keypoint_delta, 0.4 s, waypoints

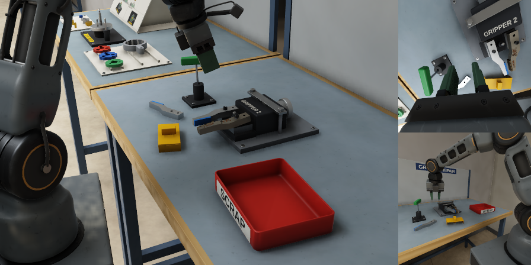R 10 370 1063, 32 94 7, 16 1 -99, 31. Base. Camera 509, -2 46 89, 100 3 0

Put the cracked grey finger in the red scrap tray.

R501572342567446544587444559 B500500500
